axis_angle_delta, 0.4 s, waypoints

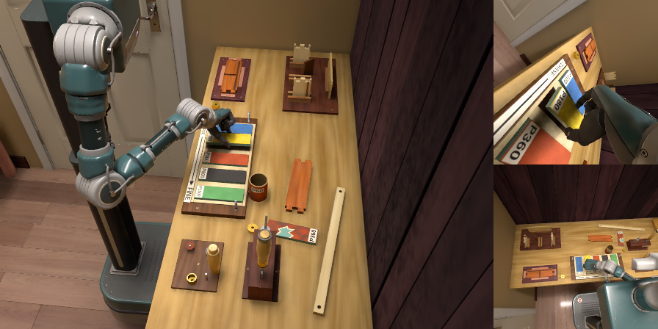R 338 65 50, 50 -3 -87, -1 100 -4, 27, tips 14 18 124, 15 75 125, 6 45 63, -10 42 56, -22 42 51. Base. Camera 483 -1003 1094, -5 67 -74, 100 8 0

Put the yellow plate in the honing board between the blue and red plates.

position: -0.1 0.0 -0.6; rotation: -0.36 0.14 -0.92 0.5; gripper: 1.1; thumb: 0.1 2.2 -0.5; index: 0.3 -2.1 -0.5; middle: 0.0 0.0 0.1; ring: 0.0 0.0 0.0; little: 0.1 -0.1 0.1
base: 0.0 0.0 0.0
